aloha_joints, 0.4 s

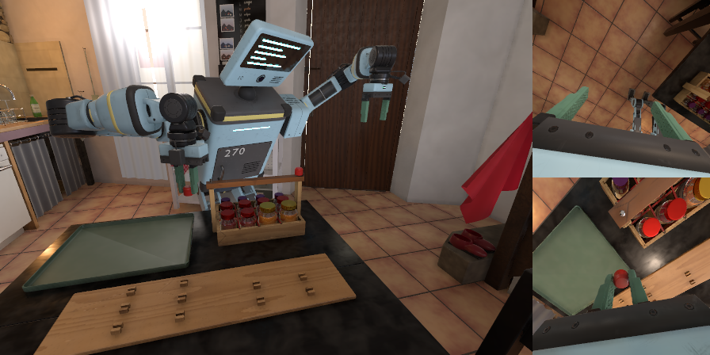R joints 151 71 -105 125 -76 95 -82, 407 -334 932, 0 -1 -100, 70 71 -1, 25. L joints 7 127 44 98 124 -96 32, 465 367 1080, 0 0 -100, 0 -100 0, 110. Torso joints 319. Base. Camera 1021 -483 1172, -79 51 -33, 55 84 -1
[0.116, 2.216, 0.772, 1.704, 2.168, -1.681, 0.554, 1.00, 2.640, 1.244, -1.841, 2.182, -1.332, 1.658, -1.435, 0.23, 0.319, 0.000, 0.000, 0.000]

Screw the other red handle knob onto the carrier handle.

[0.116, 2.216, 0.772, 1.705, 2.168, -1.681, 0.554, 1.00, 2.673, 1.110, -1.726, 2.300, -1.180, 1.659, -1.906, 0.01, 0.319, 0.000, 0.000, 0.000]
